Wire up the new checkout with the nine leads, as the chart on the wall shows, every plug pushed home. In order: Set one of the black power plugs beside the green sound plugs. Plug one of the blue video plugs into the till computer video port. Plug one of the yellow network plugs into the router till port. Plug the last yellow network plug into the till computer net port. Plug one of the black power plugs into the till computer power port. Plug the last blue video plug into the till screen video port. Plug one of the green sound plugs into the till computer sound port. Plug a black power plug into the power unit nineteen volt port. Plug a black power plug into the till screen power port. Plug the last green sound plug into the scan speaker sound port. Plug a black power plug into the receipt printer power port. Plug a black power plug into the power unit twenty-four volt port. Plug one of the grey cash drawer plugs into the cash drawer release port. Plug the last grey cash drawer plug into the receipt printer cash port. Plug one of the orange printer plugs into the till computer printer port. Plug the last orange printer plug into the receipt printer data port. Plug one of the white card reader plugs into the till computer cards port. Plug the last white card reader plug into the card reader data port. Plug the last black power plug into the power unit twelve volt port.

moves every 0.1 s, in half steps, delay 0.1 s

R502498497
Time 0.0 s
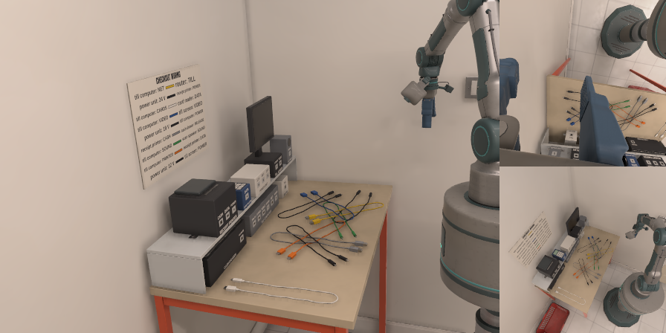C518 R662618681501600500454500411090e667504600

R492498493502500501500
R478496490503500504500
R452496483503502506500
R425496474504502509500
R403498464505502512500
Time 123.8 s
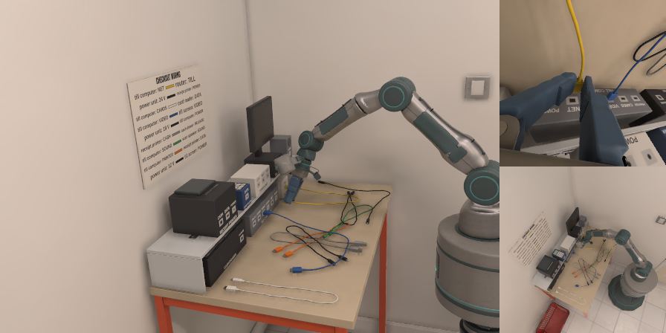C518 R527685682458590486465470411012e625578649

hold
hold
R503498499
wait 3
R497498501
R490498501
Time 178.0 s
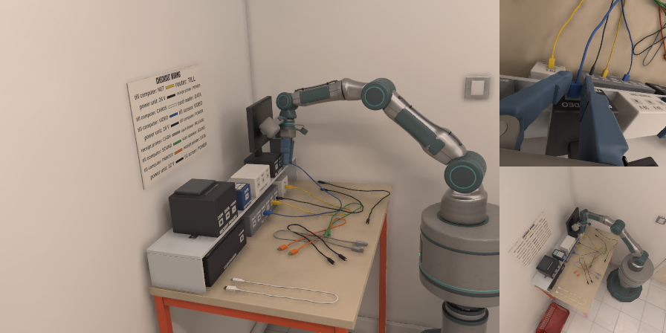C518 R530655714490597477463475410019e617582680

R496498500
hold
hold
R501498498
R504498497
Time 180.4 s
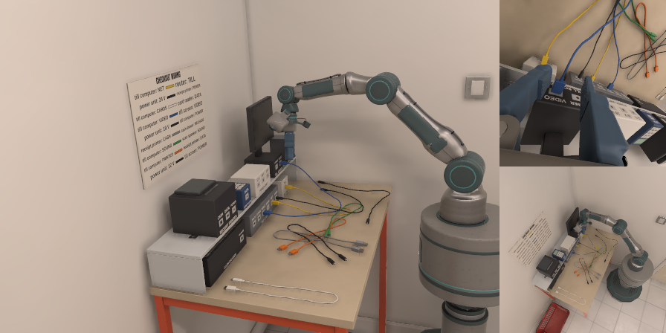C518 R536648702497598479495478403051e622574672

R542500411507432499500
R540502415507434499500
R539508414507434499500
R538520416506434501500
R537532417505434503500
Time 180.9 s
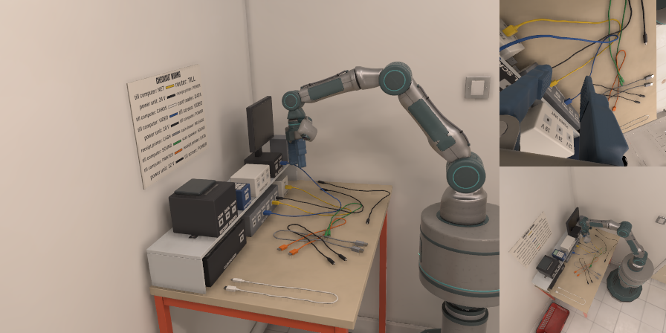C518 R546651678508599488558486420051e629565658

R537542420507434504500
R536548419504436505500
R536548419504436505500
R536548419503436506500
R536548419503434506500
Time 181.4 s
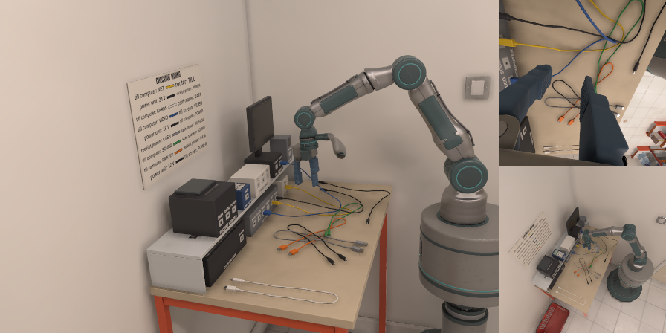C518 R554663658507600497592492461051e635559647

R536546419502434505500
R535548421501436507500
R533550424499440506500
R529554431499446506500
R522550448497458505500
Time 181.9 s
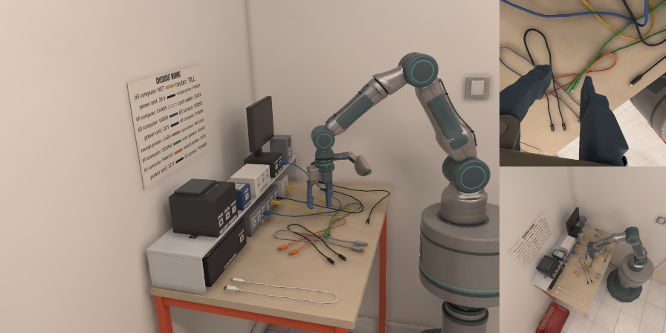C518 R562677638502600501599498516051e638557639

R516542468498474503500
R510526485499488502500
R506510494
hold
hold
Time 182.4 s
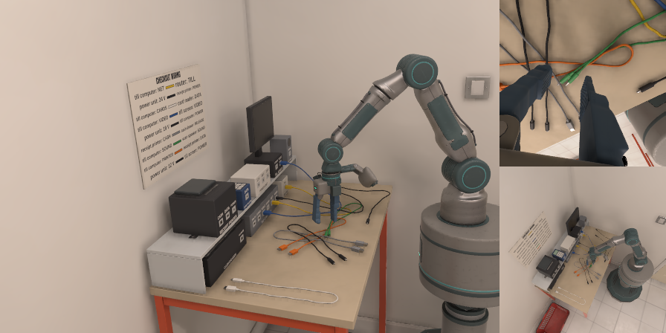C518 R564684633500600501596500529051e637558637

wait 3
R503498504
hold
hold
R503496499
hold
R502496501500500500460
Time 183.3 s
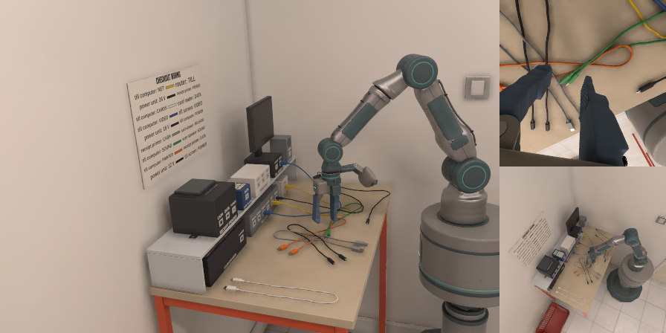C518 R564684634500600501596500529051e637558637

R500500500500504504460
R497502498500512512460
R491504495505522524466
R487508495508532532500
R485508494508536534500
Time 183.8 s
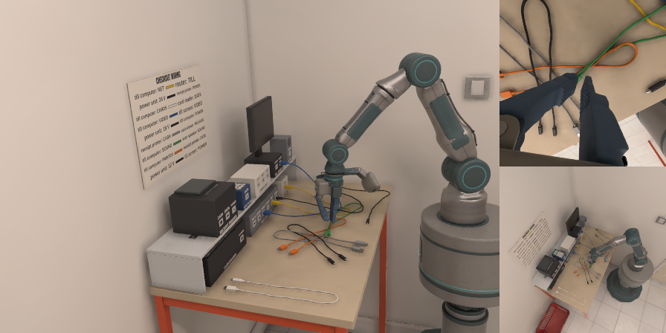C518 R562685633486599505598513514000e640556636

R487508495509534533500
R487508495510532531500
R490510494510532528500
R491512495510530524500
R495512497507520516500
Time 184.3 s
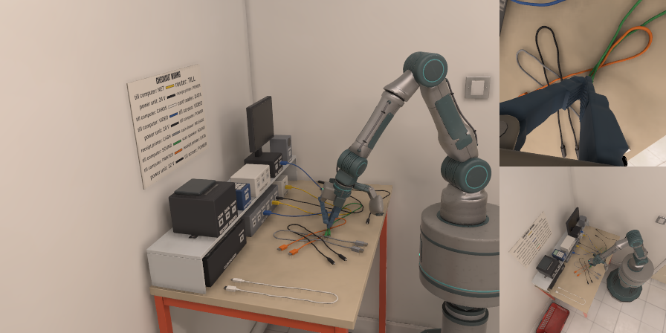C518 R558688631465591521592538489000e641557631

R498510499504508509500
hold
hold
R502498501
R502502501500502500500
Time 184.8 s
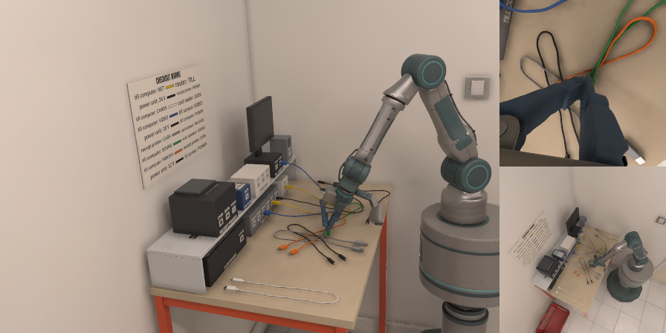C518 R557690631462589524590542486000e639557629

R503506504
R503506502500500500500
R505506503499498497500
R511504501497494494500
R518506501494488490500
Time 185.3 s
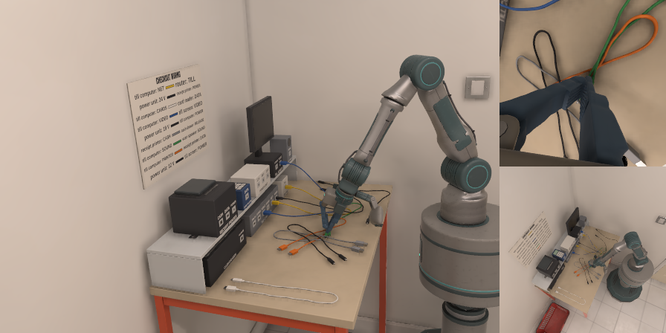C518 R558692631464590522591540487000e638558630

R525508500493480484500
R529510502490476476500
R532512504490472472500
R535510503490468472500
R539508503492468473500
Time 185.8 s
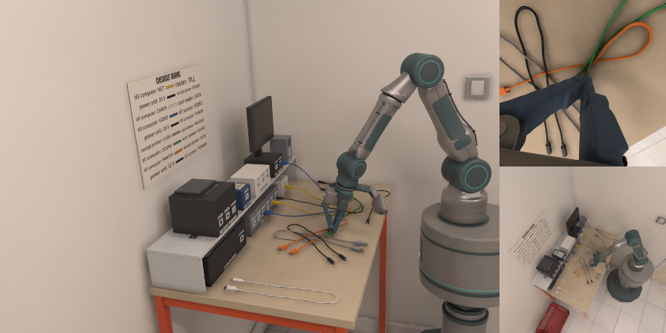C518 R566693631481598507598519508000e639557634

R531504501495476481500
R521500500497486489500
R512498500
hold
R502496501500500500500
